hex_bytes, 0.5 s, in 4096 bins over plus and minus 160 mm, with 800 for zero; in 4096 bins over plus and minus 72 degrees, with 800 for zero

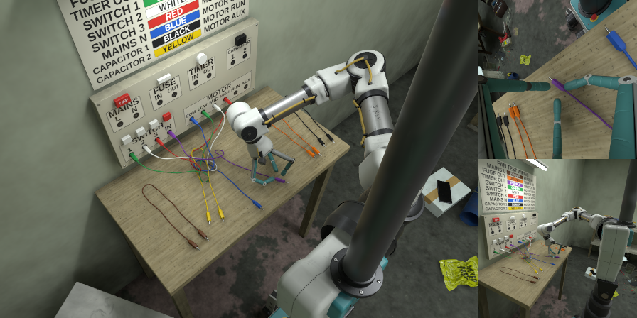R 154 1025 687, 48 86 -19, -80 51 31, 30, tips 0 -21 168, 18 11 168, -19 11 168. Base. Camera 1036, 1 80 60, 100 -1 0

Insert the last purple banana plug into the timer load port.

8038219098007FD7F9EED8008667FF7B57CD7FF84D7CA7FF800800800
